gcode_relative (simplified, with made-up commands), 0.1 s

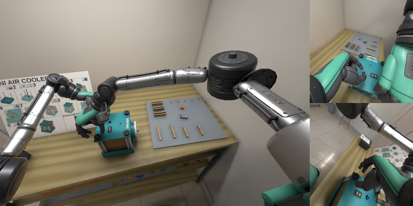R 417 145 192, 0 0 -100, 4 100 0, 35, tips 15 21 125, 24 74 126, 6 67 124, -10 40 66, -21 39 59. L 505 114 195, -61 -30 -73, -52 85 9, 6, tips 15 -32 124, 16 -63 125, 7 -43 74, -9 -40 66, -22 -39 59. Base. Head -14 41. Camera 94 -20 608, 71 -18 -68, -23 -97 1

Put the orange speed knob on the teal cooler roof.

T1 G91 G1 X0.0 Y0.0 Z0.0 A0.0 B0.0 C0.0 S60.9
T1 M100 (thumb) -0.1 -11.0 -1.7
T1 M100 (index) -2.2 8.5 -2.0
T1 M100 (middle) 1.0 -5.6 -19.6
T2 G91 G1 X0.0 Y0.0 Z0.0 A0.0 B0.0 C0.0 S6.8
